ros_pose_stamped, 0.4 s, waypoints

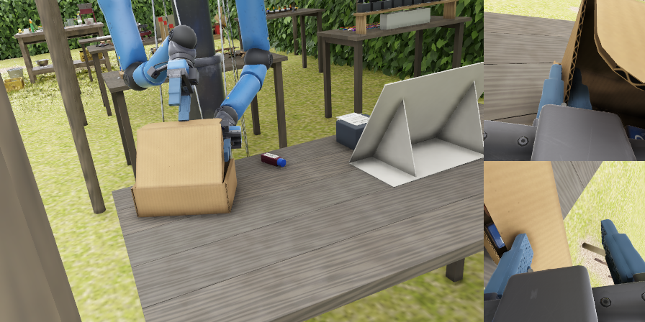R 479 49 245, 71 -1 -71, 71 -1 71, 76. L 517 152 124, 99 6 -14, 7 -100 6, 8. Base. Camera 1539 328 536, -91 -11 -39, -8 99 -11
right_pose: {position: {x: 0.4792, y: 0.0490, z: 0.2451}, orientation: {x: 0.658, y: 0.648, z: 0.269, w: 0.273}}
right_gripper: {position: 0.0760}
left_pose: {position: {x: 0.5172, y: 0.1524, z: 0.1235}, orientation: {x: 0.753, y: 0.044, z: 0.657, w: 0.001}}
left_gripper: {position: 0.0076}
base: {forward: 0.0000, left: 0.0000, turn_left: 0.000}

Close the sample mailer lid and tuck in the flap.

right_pose: {position: {x: 0.4794, y: 0.0490, z: 0.2449}, orientation: {x: 0.658, y: 0.648, z: 0.269, w: 0.273}}
right_gripper: {position: 0.0761}
left_pose: {position: {x: 0.5153, y: 0.1528, z: 0.1230}, orientation: {x: 0.753, y: 0.041, z: 0.657, w: 0.002}}
left_gripper: {position: 0.0205}
base: {forward: 0.0001, left: 0.0000, turn_left: 0.000}
